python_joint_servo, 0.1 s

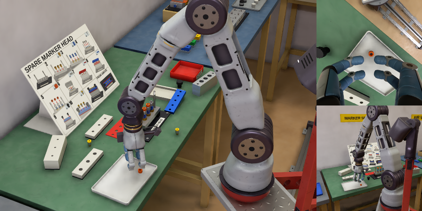R joints 34 16 135 0 29 -113, 599 -210 41, 0 0 -100, 19 98 0, 20, tips 18 -18 131, 18 18 131, -18 18 130, -18 -17 130. Torso joints 378. Base. Camera 1003 908 1078, -33 -76 -56, -91 41 0
arm.servo_j([0.601, 0.282, 2.364, -0.005, 0.498, -1.974])
arm.gripper.move(0.020)
arm.move_thumb(0.018, -0.018, 0.131)
arm.move_index(0.018, 0.018, 0.131)
arm.move_middle(-0.018, 0.018, 0.130)
arm.move_ring(-0.018, -0.017, 0.130)
torso.move(0.378)
base.move(0.000, 0.000, 0.000)

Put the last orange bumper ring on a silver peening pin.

arm.servo_j([0.590, 0.302, 2.367, 0.009, 0.476, -2.005])
arm.gripper.move(0.021)
